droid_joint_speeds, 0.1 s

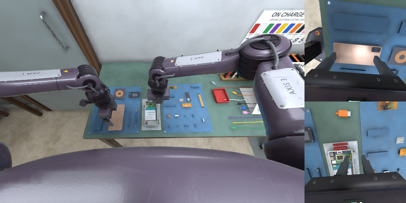R joints 88 13 -114 89 -66 -8 -15, 469 -35 48, 11 -4 -99, 1 -100 4, 34. L joints 88 53 -114 115 -68 -12 61, 384 218 59, 0 0 -100, 100 1 0, 104. Torso joints 770. Base. Head 0 60. Camera 123 3 660, 49 0 -87, 0 -100 0

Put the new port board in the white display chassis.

[0.12, 0.70, -0.10, 0.36, 0.09, 0.08, -0.45, 0.85, 0.00, 0.02, 0.00, 0.01, 0.00, 0.00, -0.01, 0.06, -0.002, 0.000, 0.000, 0.00, 0.00, 0.00]
